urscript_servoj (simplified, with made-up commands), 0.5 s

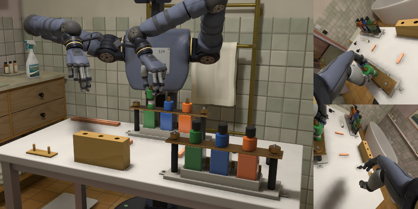R joints 135 64 -124 124 92 -53 29, 471 -211 1043, 0 0 -100, 86 51 0, 39, tips 15 20 124, 24 73 125, 6 74 126, -10 41 66, -22 39 60. L joints 129 6 -110 115 100 -94 146, 411 24 1021, 0 0 -100, -68 -73 0, 27, tips 15 -25 124, 23 -68 126, 6 -67 125, -10 -43 56, -22 -42 51. Torso joints 644. Base. Camera 1655 211 1277, -96 -13 -24, -13 99 0
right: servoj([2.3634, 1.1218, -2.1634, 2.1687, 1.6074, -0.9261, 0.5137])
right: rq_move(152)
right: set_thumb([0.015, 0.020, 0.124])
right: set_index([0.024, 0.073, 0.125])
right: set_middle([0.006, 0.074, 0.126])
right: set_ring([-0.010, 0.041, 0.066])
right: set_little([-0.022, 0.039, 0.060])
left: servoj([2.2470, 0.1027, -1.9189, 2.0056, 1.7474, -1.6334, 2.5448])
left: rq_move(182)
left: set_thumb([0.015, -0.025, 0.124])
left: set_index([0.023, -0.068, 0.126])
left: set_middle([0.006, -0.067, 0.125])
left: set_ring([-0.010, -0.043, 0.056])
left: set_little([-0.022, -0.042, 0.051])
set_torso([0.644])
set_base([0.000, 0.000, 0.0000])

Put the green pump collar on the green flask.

right: servoj([2.3638, 1.1185, -2.1626, 2.1698, 1.6064, -0.9265, 0.5180])
right: set_ring([-0.010, 0.040, 0.066])
right: set_little([-0.021, 0.039, 0.059])
left: servoj([2.2361, 0.1293, -1.9272, 2.0780, 1.6546, -1.5884, 2.4857])
left: rq_move(223)
left: set_thumb([0.018, -0.048, 0.118])
left: set_index([0.022, -0.054, 0.122])
left: set_middle([0.006, -0.057, 0.122])
left: set_ring([-0.011, -0.042, 0.056])
left: set_little([-0.021, -0.042, 0.051])
set_base([0.000, 0.000, 0.0001])
